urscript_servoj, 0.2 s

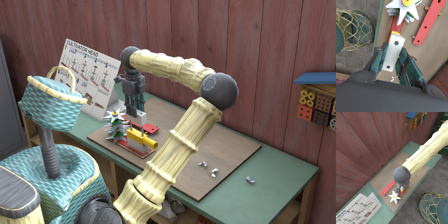R joints 134 18 74 106 -48 -80 -8, 561 107 214, -2 0 -100, 100 -8 -2, 30. Torso joints 472. Camera -588 -949 1194, 67 52 -54, 60 -80 -3
servoj([2.3472, 0.3207, 1.2835, 1.8535, -0.8417, -1.3992, -0.1360])
rq_move(188)
set_torso([0.472])

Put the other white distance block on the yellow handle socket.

servoj([2.3405, 0.3208, 1.2831, 1.8608, -0.8492, -1.3932, -0.1295])
rq_move(210)
